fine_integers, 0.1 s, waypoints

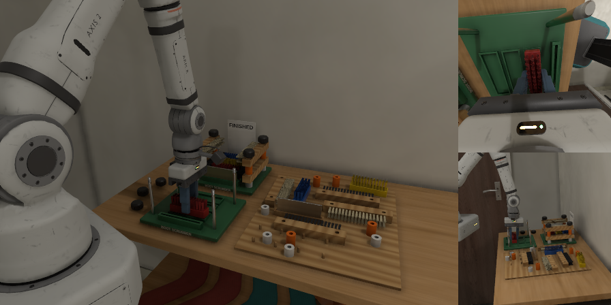R 422 99 44, -7 -2 -100, -94 -34 8, 27. Camera -41 -498 491, 66 65 -38, 69 -72 -2
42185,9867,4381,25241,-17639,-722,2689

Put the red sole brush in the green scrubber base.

42033,9810,3973,25770,-18031,10,0
